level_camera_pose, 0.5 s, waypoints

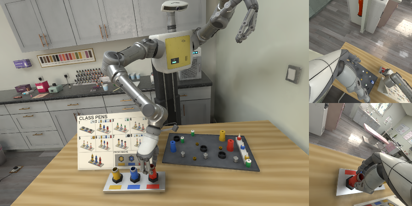R -77 514 489, -3 100 1, -55 -1 -83, 22, tips 15 28 134, 26 65 135, 8 66 135, -11 47 60. L 252 8 603, -67 73 13, -52 -59 62, 104, tips 9 10 133, 25 -112 135, 6 -113 135, -11 -113 131. Base. Camera 593, -5 40 91, 99 12 0
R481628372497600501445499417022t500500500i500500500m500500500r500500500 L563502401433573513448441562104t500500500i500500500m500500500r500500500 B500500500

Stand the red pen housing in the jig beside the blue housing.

R481631372497600501445499417007t501517495i499494498m499490496r500499500
